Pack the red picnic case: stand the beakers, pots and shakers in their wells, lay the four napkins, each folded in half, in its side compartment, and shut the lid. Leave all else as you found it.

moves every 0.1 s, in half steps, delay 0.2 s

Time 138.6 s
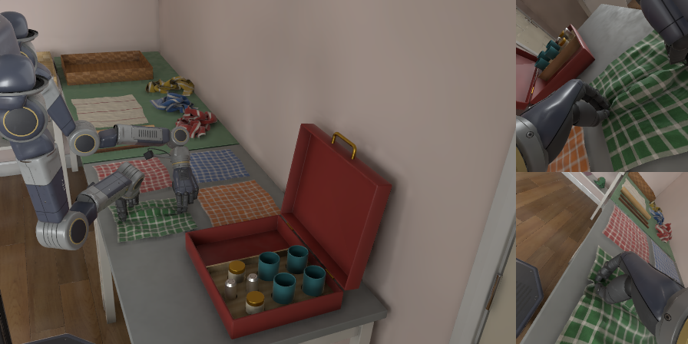C528 R402733604500600500466500594007t516541621i523554624m506571623r490543556l478541551e392680507 L446733620500600500467500594000t517457624i523444624m506452626r490457556l478459551e372671617

Rt501509497i499492498m500497500
hold
Rt501510497m500498500
Ri499491497m500498500
Rt501511497
Rt502511496i498490497m500498500
Rt502511496
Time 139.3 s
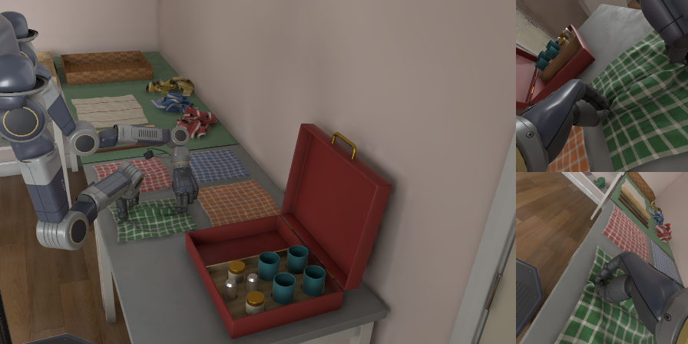C528 R403733604500600500466500594003t515541622i523553625m506566623r490543556l478541551e392680507 L446733620500600500467500594000t517457624i523444624m506452626r490457556l478459551e372671617

Rt503511496i497490496m500498499
R497504497500500500500i498490496
hold
Rm500499500
hold
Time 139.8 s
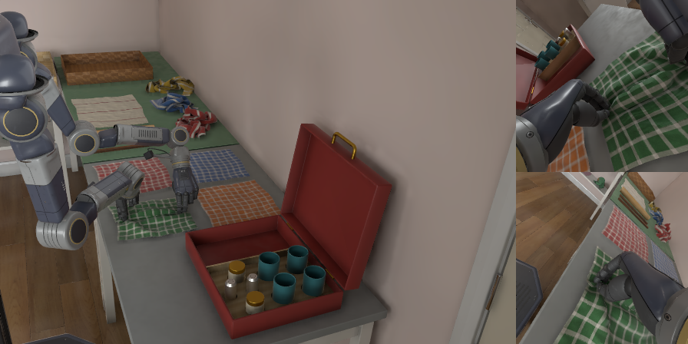C528 R403733604500600500466500594000t513544622i525551626m506563622r490543556l478541551e392680507 L446733620500600500467500594000t517457624i523444624m506452626r490457556l478459551e372671617

hold
R495500496i496490496 L497498497
R495496496t503509496 L499494497
R497490497m500499500 L499488497
R498486499t504509497 L499484497
R498484499 L498484499
R498482499 L498484499
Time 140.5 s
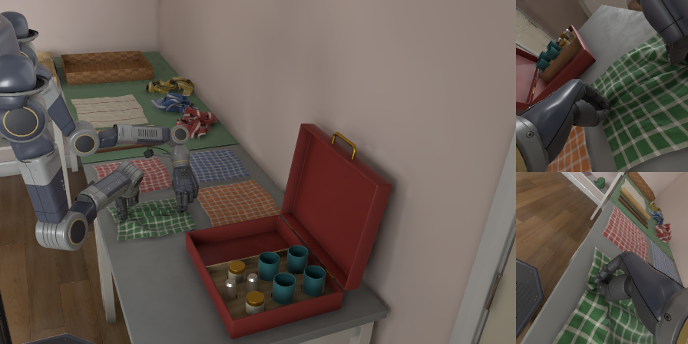C528 R402732604500600500466500594000t512547621i524550625m506562623r490543556l478541551e391680507 L446731619500600500467500594000t517457624i523444624m506452626r490457556l478459551e372671617

R500482500i497490496 L498482499
R498482499t504508497 L498482499
R499482497m500499500 L498482499
R499482497 L499482497
R498482499 L499482497
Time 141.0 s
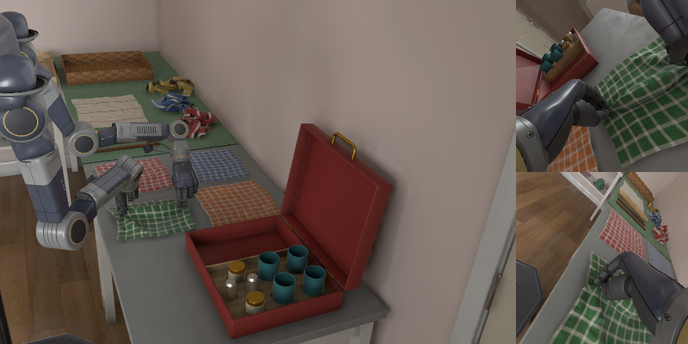C528 R402727604500600500466500594000t512547621i523550625m506562623r490543556l478541551e392680507 L446727620500600500467500594000t517457624i523444624m506452626r490457556l478459551e371671617

R498484499 L498484499
R498490499 L498490499
hold
hold
hold
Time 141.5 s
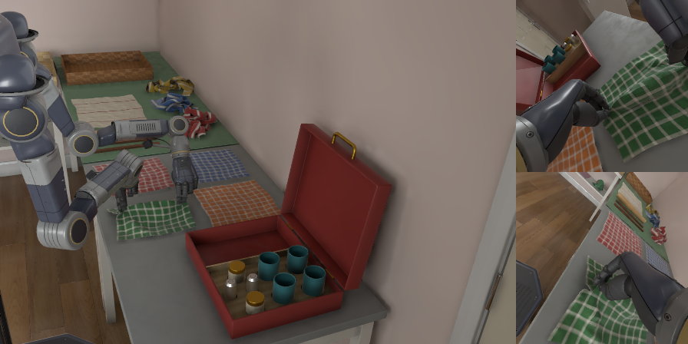C528 R402724604500600500466500594000t512547621i523550625m506561623r490543556l478541551e392680507 L446723619500600500467500594000t517457624i523444624m506452626r490457556l478459551e371671617

hold
hold
R499502497
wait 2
R498498499
hold
R499494497 L499494497
R501484494 L500484496
R501474492500498500500 L501476494500498500500
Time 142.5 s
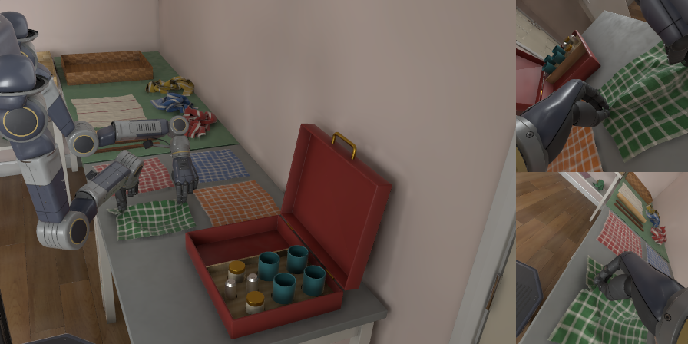C528 R402724604500600500466500594000t512547621i523550625m506561623r490543556l478541551e392680507 L446723619500600500467500594000t517457624i523444624m506452626r490457556l478459551e371671616

R502466490 L501470494
R503462488500498500500 L501466494500498500500
R504462486500496500500 L501464492
R504460486 L501462492500496500500
R503460488500498500500 L501462492
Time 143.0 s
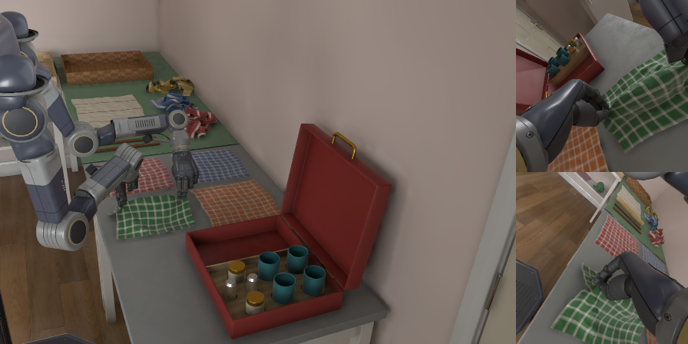C528 R403717602500600500465500594000t512547621i523550625m506561623r490543556l478541551e392680507 L447716618500600500465500594000t517457624i523444624m506452626r490457556l478459551e371671616

R503460488500498500500 L501462494500498500500
R503460488500496500500 L501462492500498500500
R505462489 L501464492500498500500
R505464489 L501464492500498500500
R502468490500498500500 L501466494502498501500
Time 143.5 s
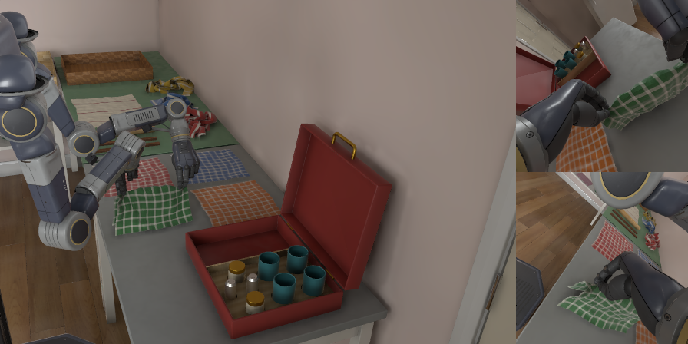C528 R404706599500600500462500592000t512547621i523550625m506561623r490543556l478541551e393679507 L447706616500600500463500593000t517457624i523444624m506452626r490457556l478459551e372671616

R501476492 L501468494502496501500
R501484494 L498478495
Rt505508497 L499490497
hold
L498500499
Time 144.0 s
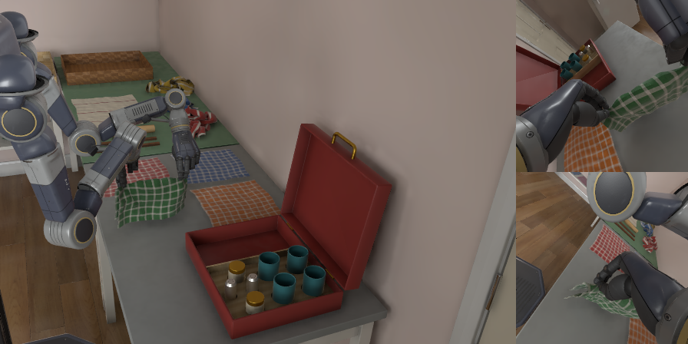C528 R406698597500600500461500592000t512547621i523550625m506561623r490543556l478541551e396679508 L448698615500600501461499592000t517457624i523444624m506452626r490457556l478459551e374670616

hold
hold
hold
hold
hold
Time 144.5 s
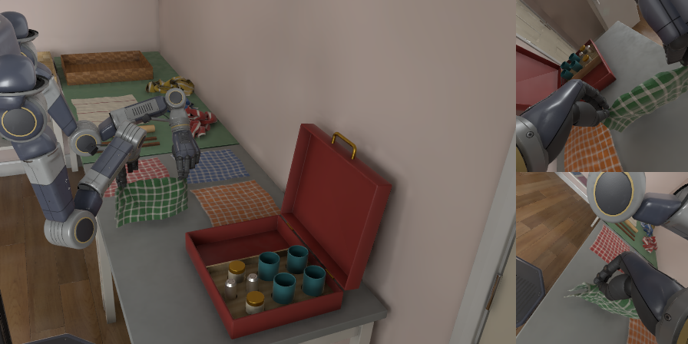C528 R406698597500600500461500592000t512547621i523550625m506561623r490543556l478541551e396679508 L448698615500600500461500592000t517457624i523444624m506452626r490457556l478459551e374670616

hold
hold
hold
hold
hold
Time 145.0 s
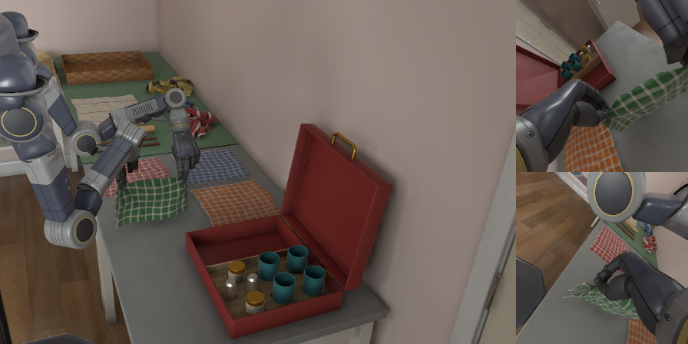C528 R406698597500600500461500592000t512547621i523550625m506561623r490543556l478541551e396679508 L448698615500600500461500592000t517457624i523444624m506452626r490457556l478459551e374670616

hold
B503498500
B510494500
B521487500
B532480500
B541475501
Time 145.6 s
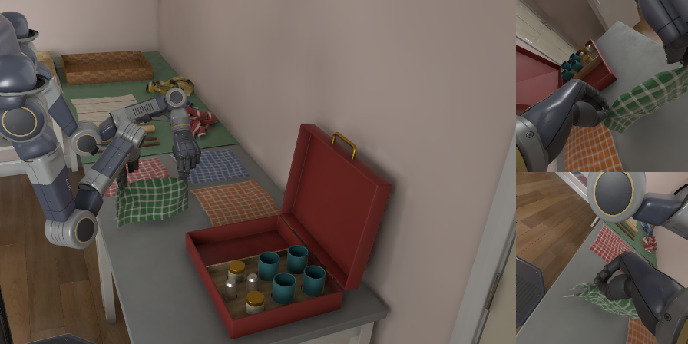C528 R407698596501600500461500592000t512547621i523550625m506561623r490543556l478541551e398679508 L449697615500600500461500592000t517457624i523444624m506452626r490457556l478459551e376670615

B547471501
B550469500
B550469500
R494498498500498500500 B548471501
B543473501
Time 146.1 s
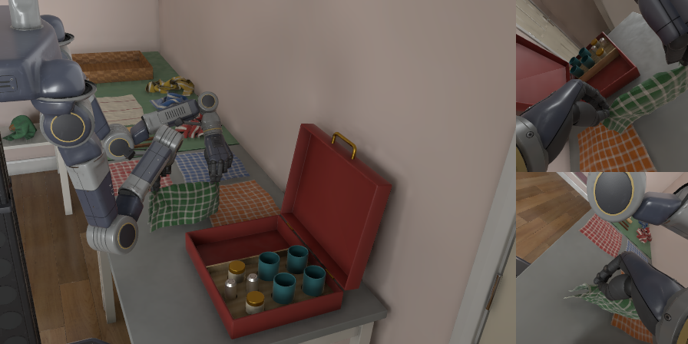C528 R435698592500600500461500592000t512547621i523550625m506561623r490543556l478541551e425679504 L477698611500600500460500592000t517457624i523444624m506452626r490457556l478459551e403670611

B537477500
R494498499 B528483500
B518489500
hold
hold
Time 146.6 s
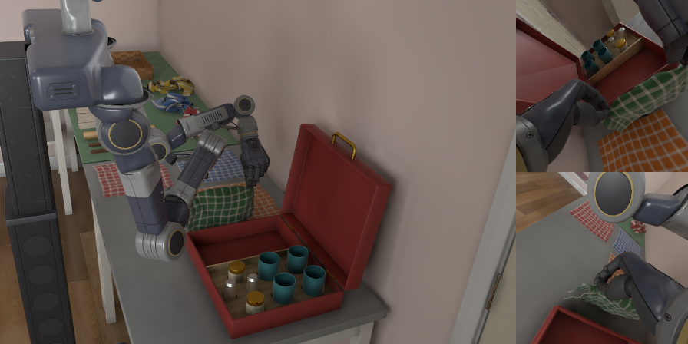C528 R461698588500600500460500592000t512547621i523550625m506561623r490543556l478541551e451679500 L503698607500600501460499592000t517457624i523444624m506452626r490457556l478459551e428670607

hold
hold
hold
hold
hold
